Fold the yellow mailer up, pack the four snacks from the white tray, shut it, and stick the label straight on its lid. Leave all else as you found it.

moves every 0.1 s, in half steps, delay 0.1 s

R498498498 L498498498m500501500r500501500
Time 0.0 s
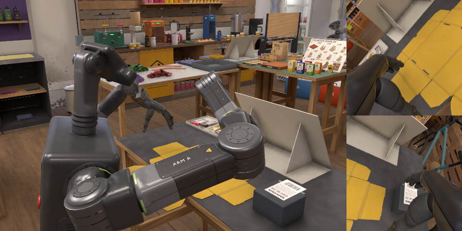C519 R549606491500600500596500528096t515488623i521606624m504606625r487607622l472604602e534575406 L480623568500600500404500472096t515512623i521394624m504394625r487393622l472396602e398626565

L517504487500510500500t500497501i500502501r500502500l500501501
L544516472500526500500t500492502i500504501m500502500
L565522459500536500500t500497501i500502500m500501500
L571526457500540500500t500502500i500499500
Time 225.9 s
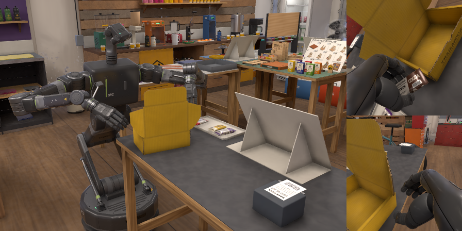C519 R439625588561575525558479421044t515518624i521576625m504577626r487576622l472579609e318606609 L511629641500600500515500599033t515478624i521429626m504430625r488430622l473432609e536611733

L441500434498538500500e483500417
L444500432498538500500
L445504435500538500500
L454514442500532500500
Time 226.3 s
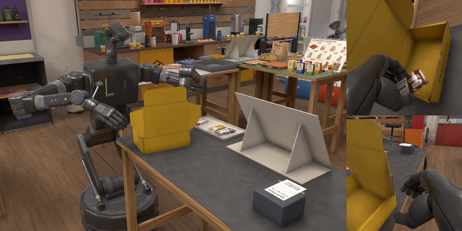C519 R439625588561575525558479421044t515518624i521576625m504577626r487576622l472579609e318606609 L500629627501600500542499591033t515478624i521429626m504430625r488430622l473432609e533612715

L463528456498526500500
L479552474498516502500
L488572488498508502500
L496592497500504500500
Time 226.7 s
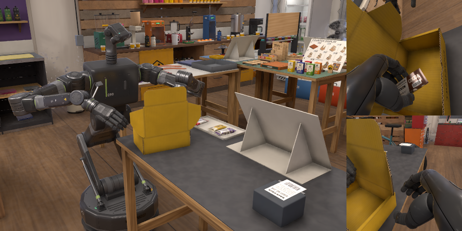C519 R439625588561575525558479421044t515518624i521576625m504577626r487576622l472579609e318606609 L492635617500600500558499581033t515478624i521429626m504430625r488430622l473432609e528615704

L498598502
L500580502
L500550502t499490498i499506499
L500522502t500497500i500502500m500501500r500501500
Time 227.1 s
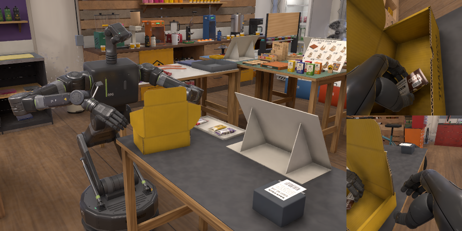C519 R439625588561575525558479421044t515518624i521576625m504577626r487576622l472579609e318606609 L491654616500600501560499580033t515478624i521429626m504430625r488430622l473432609e526624706

Lt500501500i500499500m500499500r500499500l500499500
Lt500501500i500498500m500498500r500498500l500498500
Lt500501500i500497500m500498500r500497500l500497500
Lt500502500i500497500m500497500r500497500l500497500
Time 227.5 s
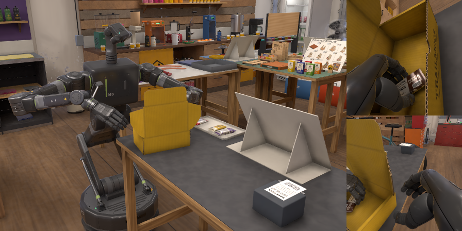C519 R439625588562575525558479421044t515518624i521576625m504577626r487576622l472579609e318606609 L491657616500600500560499580037t515480624i521428626m504428625r488429622l473431609e526626707

Lt500505500i500494500m500495500r500494500l500493500
Lt500504500i500493500r500494500l500490500
Lm500497500
Ll500496500
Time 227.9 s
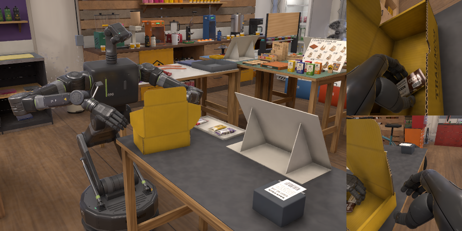C519 R439625588561575525558479421044t515518624i521576625m504577626r487576622l472579609e318606609 L491657616500600500560499580046t515484624i521423625m504424625r488423622l473423610e526626707

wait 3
Lr500500499
L502492502i500500499
L502456502i500501500
L500414502t500503500i500498500m500496500r500497500l500497500e509458485
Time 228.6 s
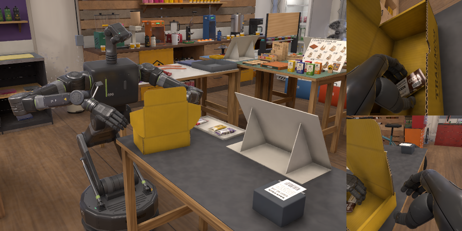C519 R439625588561575525558479421044t515518624i521576625m504577626r487576622l472579609e318606609 L491657616500600501560499580048t515485624i521420625m504422625r488422621l473419610e526626707

L500388502t500508500i500493500m500491500r500491500l500492500e510444481
L503392507500498500500t500512500i500489500m500488500r500487500l500491499
L507416516500492500500m500491500
L513444529500486500500r500495500l500496499
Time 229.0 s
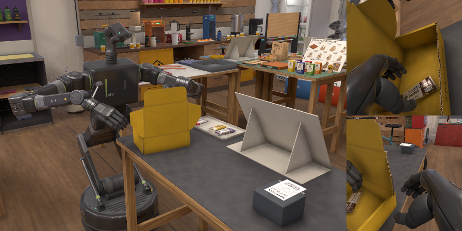C519 R439625588562575525558479421044t515518624i521576625m504577626r487576622l472579609e318606609 L491637617500600500559500580063t515492625i521414625m504414625r488413621l472411609e527616704

L524466547500476500500
L533478563500468500500
L537488572500462500500
L539494575500460500500
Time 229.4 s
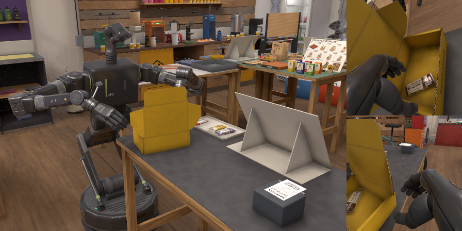C519 R439625588562575525558479421044t515518624i521576625m504577626r487576622l472579609e318606609 L496629625501600500546500589072t515497624i521410625m504410625r488408621l472407608e532613712

L539498575500460500500
L539498573502460500500
L539498573502460500500
L540498571500460500500
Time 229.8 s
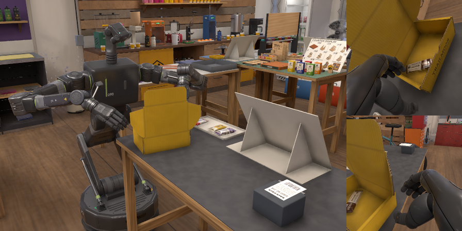C519 R439625589562575525558479421044t515518624i521576625m504577626r487576622l472579609e318606609 L504629640501600500518500598072t515497624i521410625m504410625r488408621l472407608e536612730

L542498569500460500500
L542498569502460500500
L542498567502460500500
L540500567500460500500
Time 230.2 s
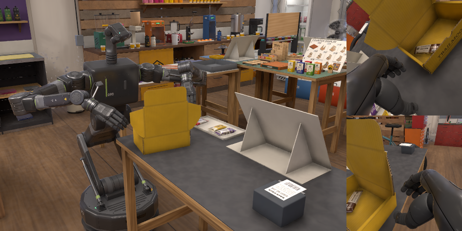C519 R439625589561575525558479421044t515518624i521576625m504577626r487576622l472579609e318606609 L513628654500600500489500599072t515497624i521410625m504410625r488408621l472407608e536609747

L540502567500462500500
L542508567500460500500
L541526565502460500500
L541546565502462500500
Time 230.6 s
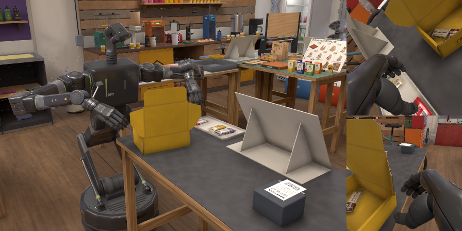C519 R439625589561575525558479421044t515518624i521576625m504577626r487576622l472579609e318606609 L521630668500600500462500592072t515497624i521410625m504410625r488408621l472407608e533603764

L539570560500464500500
L535580551500468498500
L521554530500480498500
L506520511
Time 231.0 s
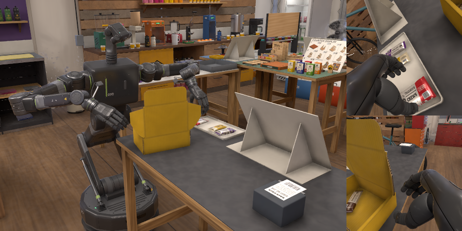C519 R439625589561575525558479421044t515518624i521576625m504577626r487576622l472579609e318606609 L530643680500600500439500579072t515497624i521410625m504410625r488408621l472407608e527597778

hold
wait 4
L500498500
hold
L500498500
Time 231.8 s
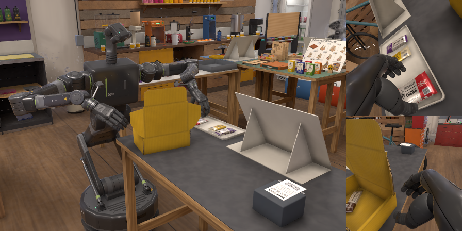C519 R439625589561575525558479421044t515518624i521576625m504577626r487576622l472579609e318606609 L531646681500600500436500577072t515497624i521410625m504410625r488408621l472407608e527596779

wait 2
L503516494t500497500i500502500m500501500r500502500l500501501
L508534489t500493500i500504500m500502500
L508544491t500498500i500502500m500501500
L505540495t500502500i500499500
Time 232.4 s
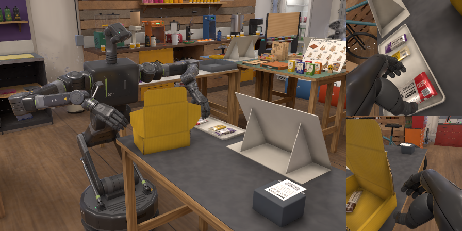C519 R439625589561575525558479421044t515518624i521576625m504577626r487576622l472579609e318606609 L532649680500600501436500577068t515494624i521411625m504410625r488410621l473409608e527597778

L500528498
L500516498t500502500
L503508494
L505508493
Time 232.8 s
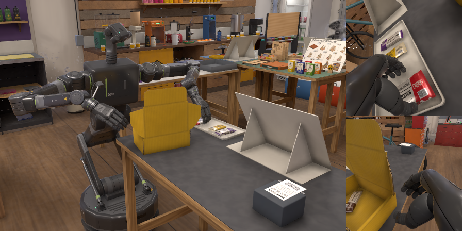C519 R439624589561575525558479421044t515518624i521576625m504577626r487576622l472579609e318606609 L533655679500600500437500577070t515496624i521411625m504411625r488410621l473410609e528599777

L508506491
L510504492
L505498493t502494501
L500492498
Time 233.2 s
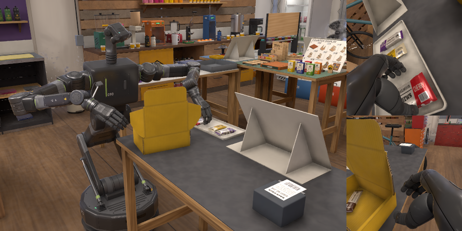C519 R439625589561575525558479421044t515518624i521576625m504577626r487576622l472579609e318606609 L534655678500600501437499577075t514501624i521411625m504411625r488410621l473410609e529601775

L495492507t502492501
L489496514
L490504512
L495508505t500500499
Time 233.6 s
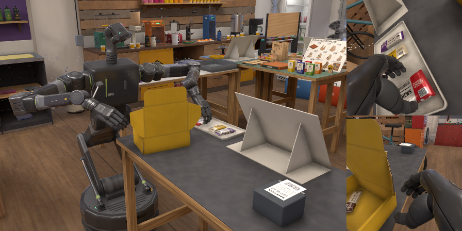C519 R439625589561575525558479421044t515518624i521576625m504577626r487576622l472579609e318606609 L533654679500600501437499577068t516493625i521411625m504411625r488410621l473410609e528600776

L498512500t499502499
L498512500t499503500
hold
L500500502
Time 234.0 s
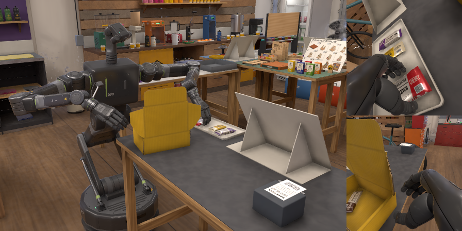C519 R439625589561575525558479421044t515518624i521576625m504577626r487576622l472579609e318606609 L533657679500600500437500577069t515494624i521411625m504411625r488410621l473410609e528600776

hold
Lt500496500i500506500m500505500r500505500l500504500
Ll500504500
Li500505500m500505500r500505500l499503500
Lt500496500i500505500m500505500r500505500l499499499
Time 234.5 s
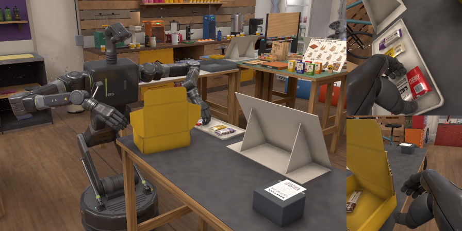C519 R439625589561575525558479421044t515518624i521576625m504577626r487576622l472579609e318606609 L533657679500600500437500577064t515493625i521415625m504414625r488414621l474415610e528600776

Li500505500m500505500r500505500l499497498
Lt500496500i500505500m500505500r500505500
Lt500501500i500501500m500505500r500505500l499492498
Lt500498500i500501500m500500501
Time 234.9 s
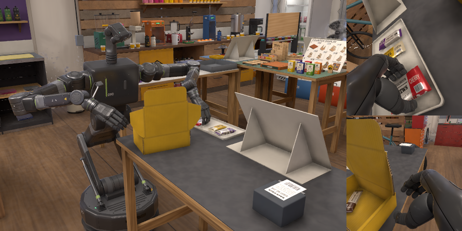C519 R439625589561575525558479421044t515518624i521576625m504577626r487576622l472579609e318606609 L533657679500600500436500577058t515491625i521418625m504419625r488420621l474417611e528600776

Lt500491500i500504500r500501500
Lt500484499i500507500m500501500
Lt500484498r500501500
Lt500484498i500508499m500504499
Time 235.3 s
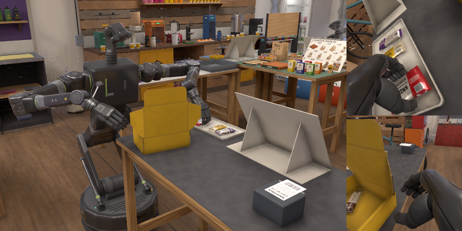C519 R439625589561575525558479421044t515518624i521576625m504577626r487576622l472579609e318606609 L533657679500600500436500577056t516490625i521419626m504419625r487420622l472410609e528600776

Li500509499m500505499
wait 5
L500486500
L498460500
L498438500
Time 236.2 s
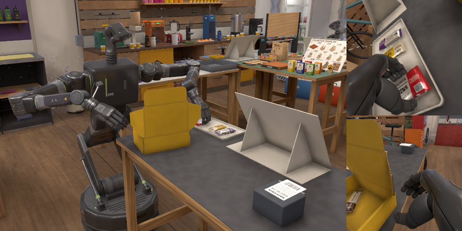C519 R439625589561575525558479421044t515518624i521576625m504577626r487576622l472579609e318606609 L533657679500600501436500577055t516490624i521419625m504420625r487420622l472410609e528600776

L498430502
L500444502
L500470500
L500492500t499485499
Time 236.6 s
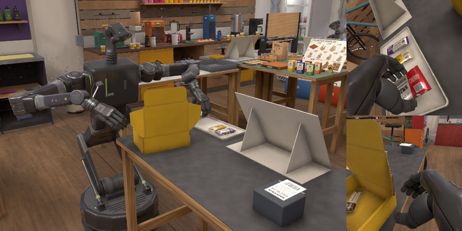C519 R439625589561575525558479421044t515518624i521576625m504577626r487576622l472579609e318606609 L533644679500600500437500577055t516490624i521419625m504420625r487420622l472410609e528598777

hold
hold
L478464477500512500500
L456434453500524500500e525526442
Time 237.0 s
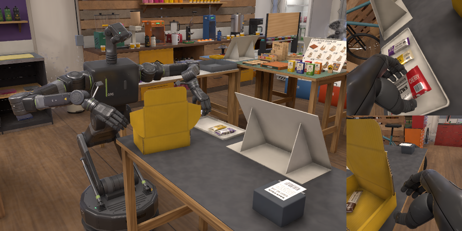C519 R439625589561575525558479421044t515518624i521576625m504577626r487576622l472579609e318606609 L533644679500600500437500577055t515490624i521419625m504420625r487420622l472410609e528598777

L443428436500534500500e532528418
L440440432500536500500
L436462429500538500500
L435478427500538500500
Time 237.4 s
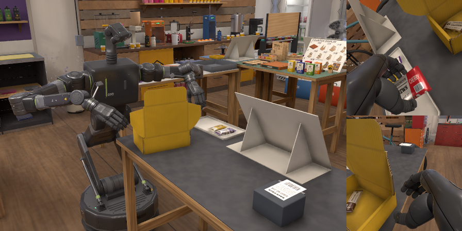C519 R439625589561575525558479421044t515518624i521576625m504577626r487576622l472579609e318606609 L523631668500600501454500589055t515490624i521419625m504420625r487420622l472410609e534603762

L435492427500538500500
L433496426500540500500
L434498428500540500500
L434498428500538502500
